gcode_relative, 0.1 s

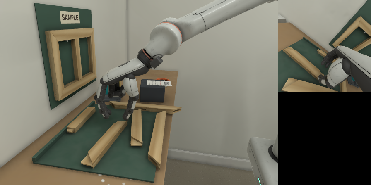R 644 123 860, 7 1 -100, 99 13 7, 41, tips 21 35 176, 34 97 178, 9 98 178, -14 57 90, -31 56 83. Base. Camera 399 649 1148, 29 -89 -35, -95 -31 2

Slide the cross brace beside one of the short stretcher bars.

G91 G1 X30.4 Y-0.9 Z-0.6 A0.1 B-0.7 C-0.1 S41.1
M100 (ring) 0.0 0.1 1.0
